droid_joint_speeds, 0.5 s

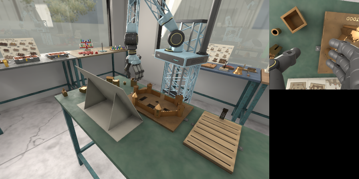R joints 41 36 47 137 -49 28 -61, 488 22 121, -3 8 -100, -30 95 8, 71, tips 0 -47 176, 30 45 178, 0 48 178, -30 44 178. Torso joints 608. Base. Camera 948 793 483, -46 -75 -47, -86 51 3

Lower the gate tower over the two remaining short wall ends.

[0.15, 0.06, -0.15, -0.30, 0.18, 0.10, 0.20, 0.54, 0.000, 0.000, 0.000, 0.000, 0.000, 0.000, 0.000, -0.002, 0.000, 0.000, 0.000, 0.000, 0.000, 0.000, 0.000, 0.000]
